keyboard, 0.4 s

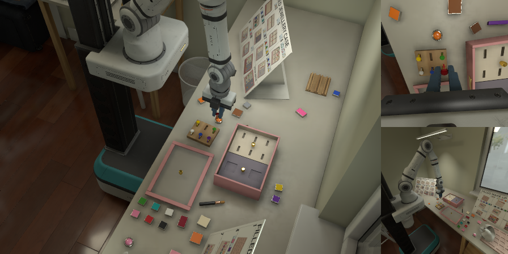R 96 1154 924, 0 100 0, 90 0 -45, 14. Base. Camera 1279, 0 80 60, 100 0 0

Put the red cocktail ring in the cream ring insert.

> d82 f12 s36 q2 x8
